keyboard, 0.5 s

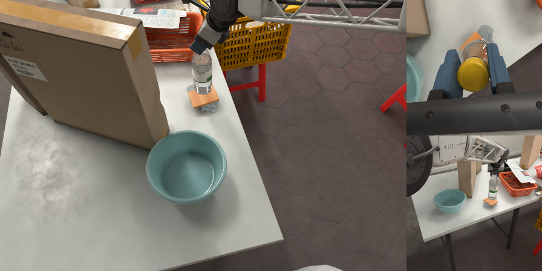R -38 590 696, -51 85 16, 31 0 95, 31. Camera 1597, -4 84 54, 100 4 0

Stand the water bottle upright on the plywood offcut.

> f14 x31
